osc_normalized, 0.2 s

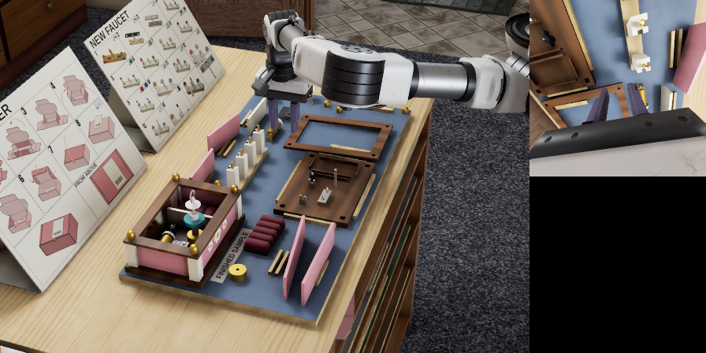R 732 34 84, -1 -1 -100, 98 18 -1, 33. Base. Camera -72 1401 1060, 44 -69 -57, -86 -52 -2

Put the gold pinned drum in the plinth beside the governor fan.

[0.195, -0.146, -0.001, 0.000, 0.000, 0.000, 0.40, 0.000, 0.000, 0.000]
